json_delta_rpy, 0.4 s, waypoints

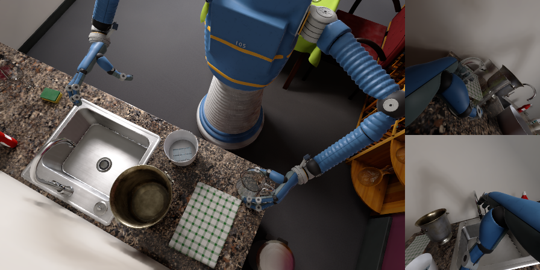R 679 -411 1207, 41 66 -62, 91 -36 22, 154, tips 26 -51 172, 37 200 172, 7 201 173, -22 202 167. L 708 327 994, 22 -95 -21, -97 -22 -1, 108, tips 27 -14 198, 38 -147 202, 6 -149 199, -22 -147 194. Camera 1021 230 2220, -33 -16 -93, -45 89 1

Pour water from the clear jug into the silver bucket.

{"right": {"position": {"x": 0.4, "y": 0.0, "z": -0.1}, "thumb": {"thumb_x": 0.7, "thumb_y": -0.1, "thumb_z": -0.6}, "index": {"index_x": -0.1, "index_y": 0.1, "index_z": -0.1}, "middle": {"middle_x": 0.1, "middle_y": 0.1, "middle_z": -0.1}, "ring": {"ring_x": 0.1, "ring_y": 0.2, "ring_z": -0.2}}, "left": {"position": {"x": -0.3, "y": 0.1, "z": 1.8}, "rotation": {"roll": 0.2, "pitch": 0.3, "yaw": 0.1}, "grip": 0.61, "thumb": {"thumb_x": -0.7, "thumb_y": -23.7, "thumb_z": -2.2}, "index": {"index_x": -1.0, "index_y": 4.5, "index_z": -0.1}, "middle": {"middle_x": 0.8, "middle_y": 12.8, "middle_z": -0.8}, "ring": {"ring_x": -0.8, "ring_y": 3.8, "ring_z": -0.2}}}
